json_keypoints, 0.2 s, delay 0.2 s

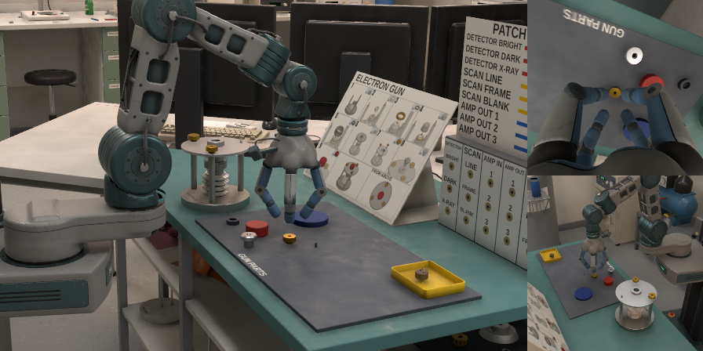R 530 96 78, 0 0 -100, 21 98 0, 38, tips 0 -28 157, 27 0 157, 0 28 158, -29 0 157. Base. Camera 217 -1446 625, 16 94 -29, 99 -16 2
{"arm": {"points": [529.6, 96.7, 198.3, 523.4, 68.1, 78.4, 535.6, 124.6, 78.2], "thumb": [0.0, -28.5, 157.5], "index": [27.4, 0.0, 157.3], "middle": [0.0, 28.3, 157.6], "ring": [-28.5, 0.0, 157.4]}, "base": [0.0, 0.0, 0.000]}

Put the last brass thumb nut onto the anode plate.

{"arm": {"points": [530.4, 96.0, 165.2, 524.3, 67.4, 45.4, 536.7, 123.7, 45.1], "thumb": [0.0, -29.0, 156.9], "index": [27.8, 0.0, 156.6], "middle": [0.0, 28.9, 157.0], "ring": [-28.2, 0.0, 157.3]}, "base": [-0.1, 0.0, 0.000]}
